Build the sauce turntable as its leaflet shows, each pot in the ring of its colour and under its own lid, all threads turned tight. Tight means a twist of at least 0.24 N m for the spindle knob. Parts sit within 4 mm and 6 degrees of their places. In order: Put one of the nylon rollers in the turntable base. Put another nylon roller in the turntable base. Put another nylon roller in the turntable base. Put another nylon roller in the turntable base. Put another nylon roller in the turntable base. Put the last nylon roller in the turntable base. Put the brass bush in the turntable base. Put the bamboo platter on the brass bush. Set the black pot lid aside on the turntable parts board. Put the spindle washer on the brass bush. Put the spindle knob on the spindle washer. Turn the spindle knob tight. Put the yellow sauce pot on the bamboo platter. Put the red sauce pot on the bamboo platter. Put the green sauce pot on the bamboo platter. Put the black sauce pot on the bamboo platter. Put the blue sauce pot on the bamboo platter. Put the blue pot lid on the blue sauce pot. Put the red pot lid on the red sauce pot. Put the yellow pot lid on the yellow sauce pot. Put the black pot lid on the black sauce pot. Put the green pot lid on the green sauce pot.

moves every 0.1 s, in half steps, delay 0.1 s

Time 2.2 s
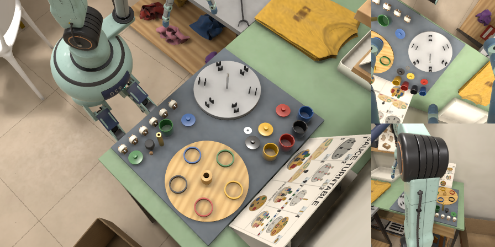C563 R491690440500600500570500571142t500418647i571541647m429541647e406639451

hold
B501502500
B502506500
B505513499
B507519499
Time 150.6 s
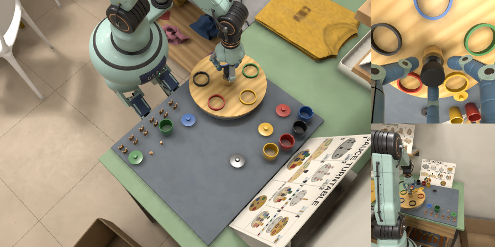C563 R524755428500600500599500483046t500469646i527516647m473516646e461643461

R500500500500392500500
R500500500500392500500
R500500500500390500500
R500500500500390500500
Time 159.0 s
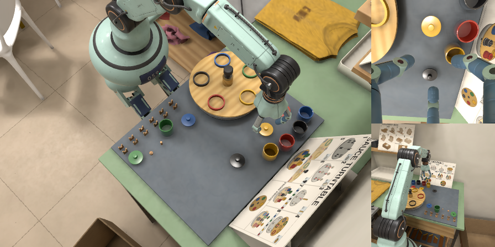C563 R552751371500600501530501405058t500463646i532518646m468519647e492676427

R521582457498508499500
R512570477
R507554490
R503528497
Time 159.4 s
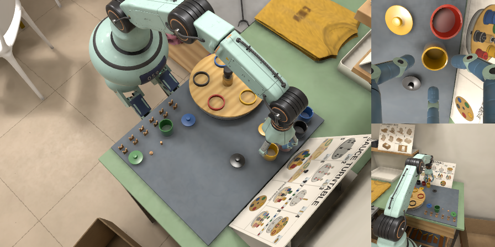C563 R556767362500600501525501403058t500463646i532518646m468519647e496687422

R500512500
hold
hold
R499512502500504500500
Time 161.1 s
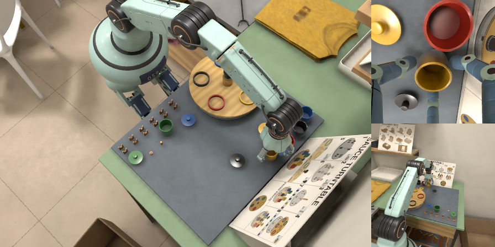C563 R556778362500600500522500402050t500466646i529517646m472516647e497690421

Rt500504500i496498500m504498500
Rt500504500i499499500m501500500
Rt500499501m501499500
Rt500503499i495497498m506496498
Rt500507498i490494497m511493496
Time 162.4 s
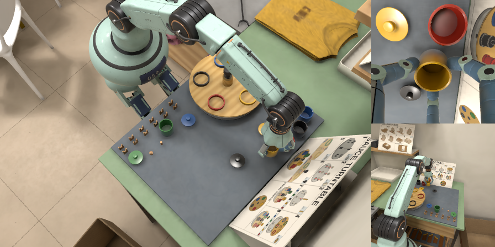C563 R555768365500600500523500403044t500470646i527515646m474515646e494681425

R471440590500490500500
R467460604500490500500
R464474611502488501500
R465484609501490503500
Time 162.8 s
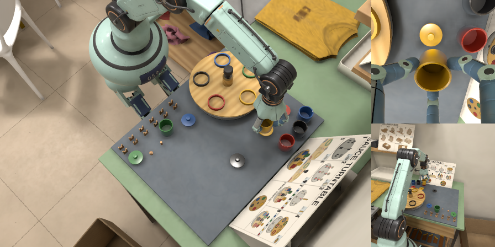C563 R549757385501600499531499405044t500470646i527515646m474515646e485662439

R466492605501490503500
R469498594502492501500
R477510566502494501500
R487518540
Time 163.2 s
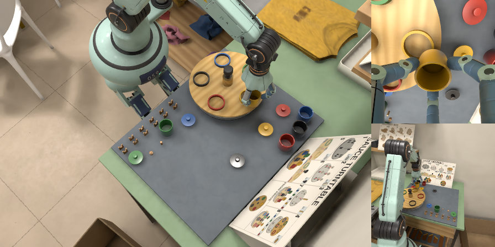C563 R541756407501600499537499407044t500470646i527515646m474515646e477653450

R496514520
R499506508
hold
hold
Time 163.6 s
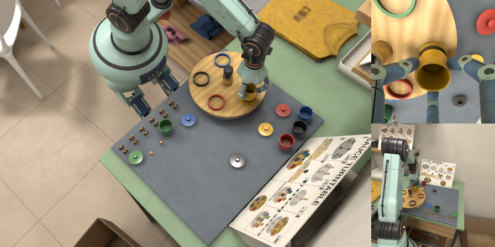C563 R540759411500600500538500407044t500470646i527515646m474515646e477652450

hold
R500506500
R500512500
R500516500
R500518500
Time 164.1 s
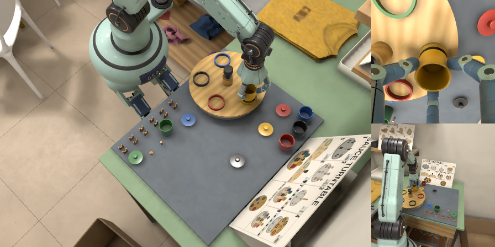C563 R540760411500600500538500407044t500470646i527515646m474515646e478653450

R500518500
R500514500
hold
hold
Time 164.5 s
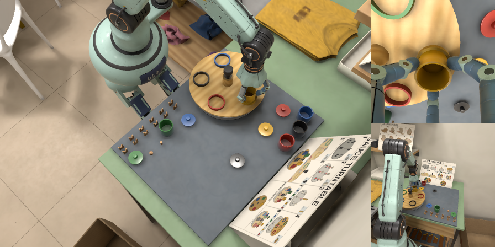C563 R540764411500600500538500407044t500470646i527515646m474515646e479654449

hold
R500502500t500507498i490496497m509495497
Rt500502499i497499499m503498499
Rt500499500i501500500m499500500
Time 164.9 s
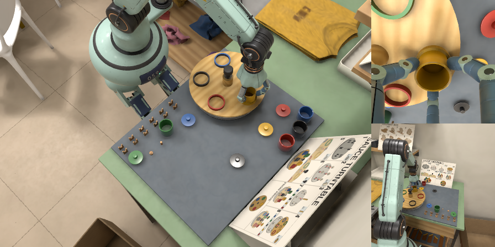C563 R540764411500600500538500407044t500470646i526515646m474515646e479654449

Rt500497500i503501500m498501500
Rt500495500i504502500m496502500
hold
Rm497502500
hold
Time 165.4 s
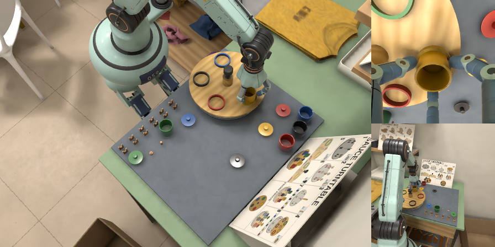C563 R540764411500600500538500407055t500464646i531517646m469517646e479654449

R500498500t500499500i501501500m499501500
R500492500
R500486500
R502476501
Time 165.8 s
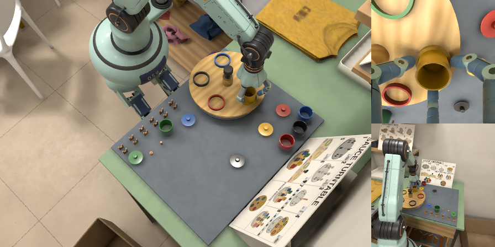C563 R540762411500600500538500407057t500464646i532518646m468518647e478653449

R503470497
R512470483500498500500
R524474465
R543486443500498500500
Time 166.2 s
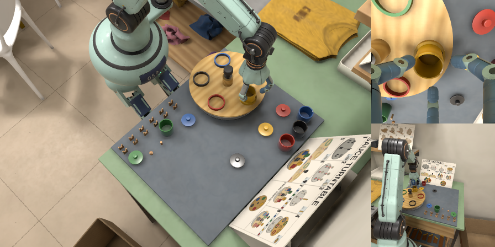C563 R543756407500600500538500408057t500464646i532518646m468518647e479654449

R557496422500496500500
R563504412500496500500
R567510409500496500500
R566518411500496500500
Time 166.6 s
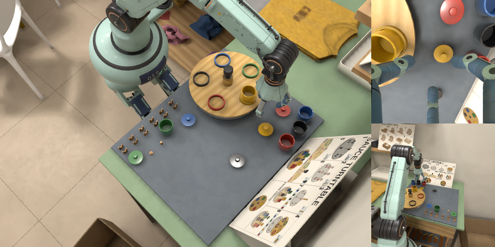C563 R557756389499600501541501409057t500463646i532518646m468518647e491667438

R564524415498496499500
R555538426499496497500
R543548443499496497500
R525546463
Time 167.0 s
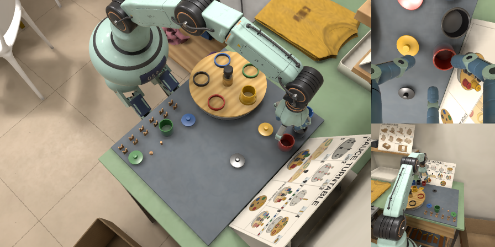C563 R568763373500600501544501410057t500463646i532518646m468518647e502689426

R513542482
R505524494
R503508499
R500502500
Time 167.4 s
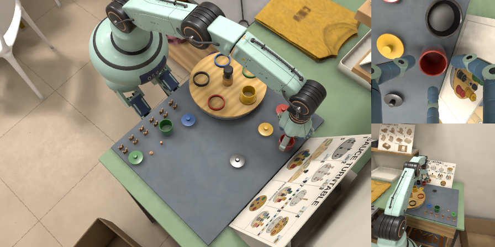C563 R570769370500600500544500410057t500463646i532518646m468518647e504695424

hold
hold
hold
R500514500500492500500
R500528500500486500500
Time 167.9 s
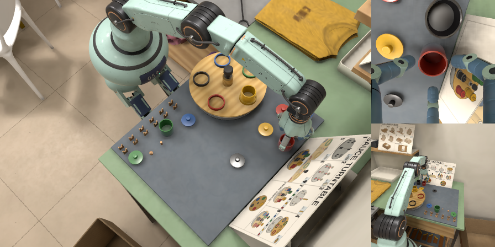C563 R570770370500600500546500411057t500463646i532518646m468518647e504695424

R500534500500490500500
R500532500
R500524500
R500516500
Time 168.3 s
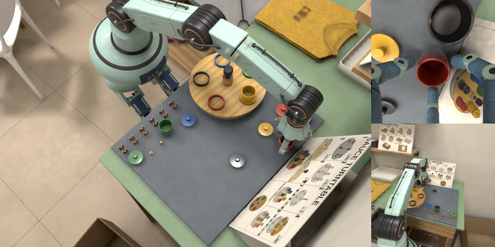C563 R570777370500600500550500413057t500463646i532518646m468518647e504697424

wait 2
R500500500
hold
Rt500504500i496498500m504498500
hold
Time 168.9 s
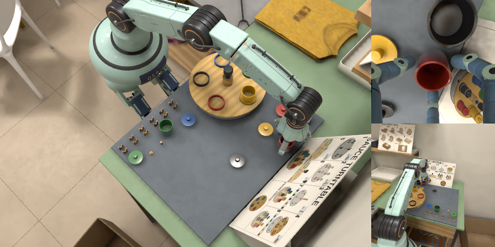C563 R570778370500600500550500413056t500464646i531518646m469518646e504697424

Rm504498500
Rt500504500i496498500m504498500
Ri496498500m504498500
Rt500501500m501499500
Rt500501500m503498499
Rt500505498i493496497m508495497
Rt500509497i488493495m513493495
Rt500510497m513493495
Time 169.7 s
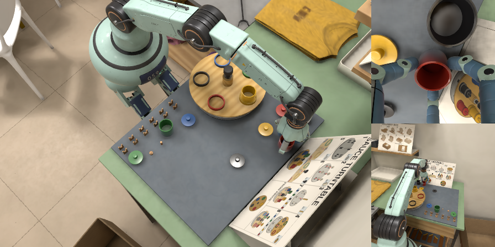C563 R570778370500600500550500413045t500469646i526515646m473515646e504697424

hold
R500488500
R499474502
R494458504500498500500
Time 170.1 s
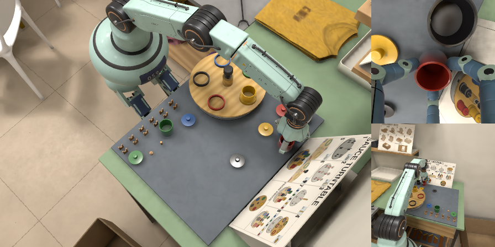C563 R570776370500600500550500413044t500470646i526515646m474515646e504696424

R485444509
R460434526500498500500
R433432542500496500500
R412444555499496502500
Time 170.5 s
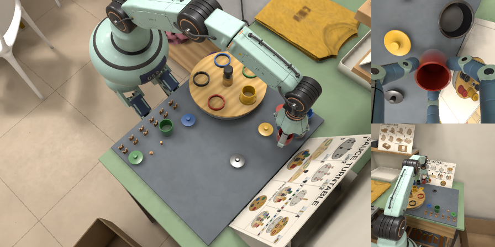C563 R564764374501600500552500414044t500470646i526515646m474515646e496679430

R402460562501496503500
R396474566502496501500
R396484566502496501500
R395490565501496503500
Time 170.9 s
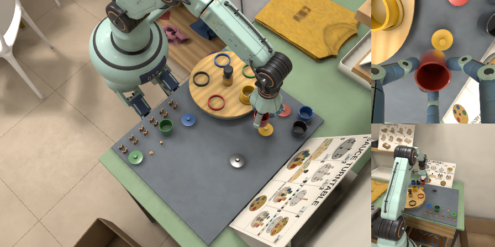C563 R542756388501600499554499416044t500470646i526515646m474515646e480657442

R396494565501496503500
R402498563502496501500
R412502555502496501500
R435510539
